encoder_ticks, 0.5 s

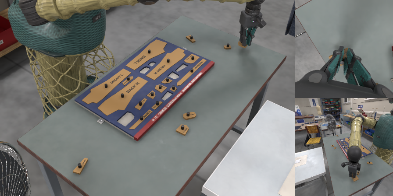R joints 111 -14 56 51 -49 -76 97, 844 301 58, 1 0 -100, -68 -73 0, 11. Torso joints 490. Base. Camera 1214 -1046 996, -40 58 -71, 83 56 -1
3308,1883,2684,2627,1493,1188,3149,11,490,0,0,2048

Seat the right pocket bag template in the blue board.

3358,2054,2718,2880,1421,1235,2868,0,490,0,0,2048
